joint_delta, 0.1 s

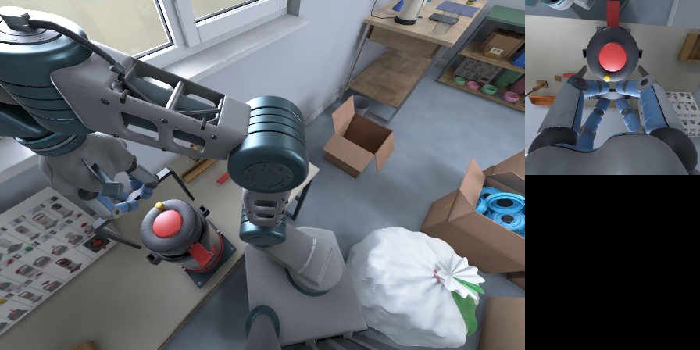R joints -50 -29 -9 85 -1 103 -8, 216 389 448, 1 1 -100, 4 100 1, 20, tips 0 -20 156, 20 0 156, 0 20 157, -19 0 157. Torso joints 590. Base. Camera 9 153 788, 53 -8 -84, -14 -99 0

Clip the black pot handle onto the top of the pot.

R497462450549511504529485t500525486i463500473m500461471r538500471 B500500500
